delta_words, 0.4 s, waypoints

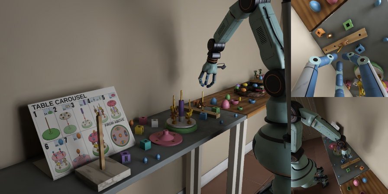R 356 359 1586, -13 95 29, -27 24 -93, 15, tips 0 -15 146, 14 8 146, -14 8 146. Base. Camera 1354, -1 26 97, 100 2 0

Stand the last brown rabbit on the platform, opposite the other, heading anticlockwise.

R left 12 down 41 away 21 tipnear 17 ccw 1 tipright 9 open 1t500500500i500500500m500500500
